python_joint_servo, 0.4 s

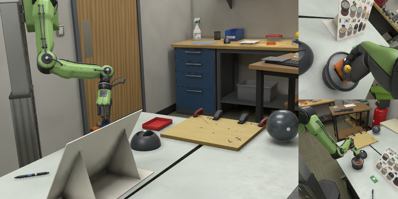R joints -9 32 88 -93 111, 307 -463 883, 0 5 -100, -34 -94 -4, 27, tips 15 25 124, 23 67 126, 6 68 125, -10 40 66. Torso joints 904. Base. Camera 133 -2298 1446, 20 95 -25, 97 -22 -5
arm.servo_j([-0.154, 0.558, 1.541, -1.620, 1.934])
arm.gripper.move(0.027)
arm.move_thumb(0.015, 0.025, 0.124)
arm.move_index(0.023, 0.067, 0.126)
arm.move_middle(0.006, 0.068, 0.125)
arm.move_ring(-0.010, 0.040, 0.066)
torso.move(0.904)
base.move(0.000, 0.000, 0.000)

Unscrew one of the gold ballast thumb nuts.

arm.servo_j([0.031, 0.493, 1.334, -1.866, 2.431])
arm.gripper.move(0.016)
arm.move_thumb(0.015, 0.029, 0.124)
arm.move_index(0.023, 0.062, 0.126)
arm.move_middle(0.006, 0.063, 0.125)
